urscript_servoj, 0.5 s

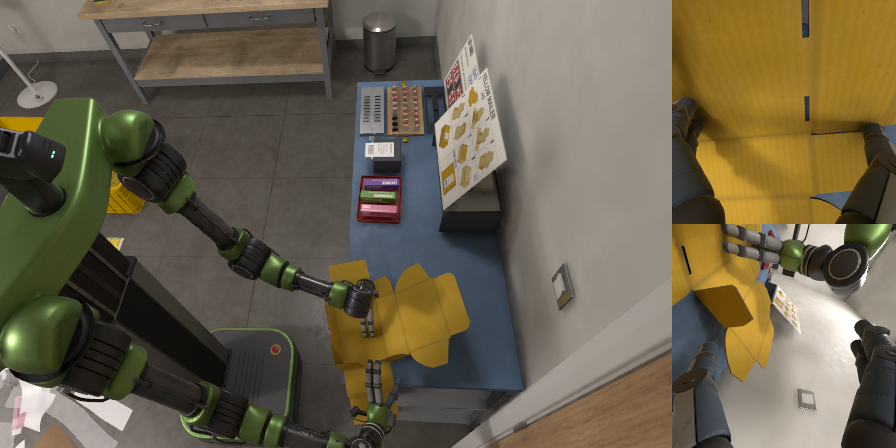R joints 14 20 63 -123 72 62, 640 -124 933, 19 98 3, -43 6 90, 126, tips 0 -83 142, 12 81 142, -12 81 143. L joints -20 21 68 -40 -96 -71, 591 116 805, 12 -1 -99, 3 100 0, 126, tips 0 93 133, 12 -92 135, -12 -92 135. Torso joints 667. Base. Camera 620 -424 2155, -10 54 -83, 100 4 -9
servoj([0.2387, 0.3473, 1.1027, -2.1504, 1.2531, 1.0833]) # right
rq_move(0) # right
set_thumb([0.000, -0.083, 0.142]) # right
set_index([0.012, 0.081, 0.142]) # right
set_middle([-0.012, 0.081, 0.143]) # right
servoj([-0.3462, 0.3673, 1.1821, -0.6937, -1.6669, -1.2338]) # left
rq_move(0) # left
set_thumb([0.000, 0.093, 0.133]) # left
set_index([0.012, -0.092, 0.135]) # left
set_middle([-0.012, -0.092, 0.135]) # left
set_torso([0.667])
set_base([0.000, 0.000, 0.0000])

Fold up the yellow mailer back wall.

servoj([0.1975, 0.3944, 1.0155, -2.1525, 1.2058, 1.0515]) # right
servoj([-0.3565, 0.3548, 1.2355, -0.7019, -1.7699, -1.1838]) # left
set_thumb([0.000, 0.076, 0.145]) # left
set_index([0.012, -0.075, 0.145]) # left
set_middle([-0.012, -0.074, 0.146]) # left
set_base([0.000, 0.000, 0.0004])
